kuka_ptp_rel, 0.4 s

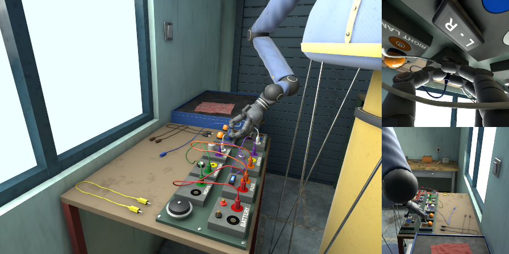R joints 4 68 -97 131 67 -39 -64, 324 -337 51, 68 3 -73, -15 98 -10, 0, tips 0 -9 159, 15 1 157, -15 19 160. Torso joints 928. Base. Camera 600 581 453, -10 -93 -36, -99 10 1

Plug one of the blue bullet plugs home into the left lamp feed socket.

PTP_REL {A1 3.59, A2 2.84, A3 0.57, A4 2.74, A5 -9.95, A6 -7.70, A7 6.52}
GRIP(19.6)
SET_thumb({thumb_x 0.0, thumb_y -14.1, thumb_z 4.0})
SET_index({index_x 0.0, index_y 12.7, index_z 2.7})
SET_middle({middle_x 0.0, middle_y 8.5, middle_z 2.9})
